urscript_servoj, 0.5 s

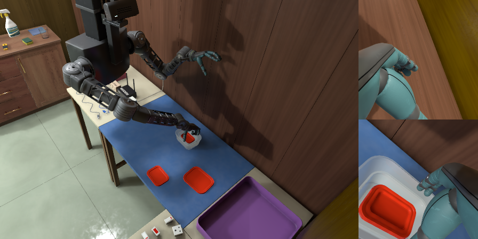R joints 75 0 -118 56 92 -21 -13, 580 118 73, 14 -5 -99, 34 94 0, 95, tips 15 -7 124, 24 104 125, 6 103 125, -10 42 56. L joints 18 25 0 130 16 -41 28, 590 242 557, 88 -28 -38, -43 -10 -90, 96, tips 15 12 123, 21 -106 124, 4 -106 125, -13 -107 122. Torso joints 450. Base. Camera 1040 -880 1312, -35 62 -70, 84 54 6
servoj([1.3169, -0.0037, -2.0539, 0.9815, 1.6017, -0.3728, -0.2205]) # right
rq_move(1) # right
set_thumb([0.015, -0.007, 0.124]) # right
set_index([0.024, 0.104, 0.125]) # right
set_middle([0.006, 0.103, 0.125]) # right
set_ring([-0.010, 0.042, 0.056]) # right
servoj([0.3077, 0.4371, 0.0014, 2.2718, 0.2747, -0.7113, 0.4901]) # left
rq_move(0) # left
set_thumb([0.015, 0.012, 0.123]) # left
set_index([0.021, -0.106, 0.124]) # left
set_middle([0.004, -0.106, 0.125]) # left
set_ring([-0.013, -0.107, 0.122]) # left
set_torso([0.450])
set_base([0.000, 0.000, 0.0000])

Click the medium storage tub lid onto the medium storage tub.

servoj([1.2564, 0.0221, -1.8407, 0.8857, 1.8413, -0.5541, -0.5534]) # right
rq_move(0) # right
set_thumb([0.015, -0.013, 0.123]) # right
set_index([0.023, 0.106, 0.124]) # right
set_middle([0.006, 0.107, 0.125]) # right
set_ring([-0.010, 0.040, 0.064]) # right
set_base([0.000, 0.000, -0.0003])
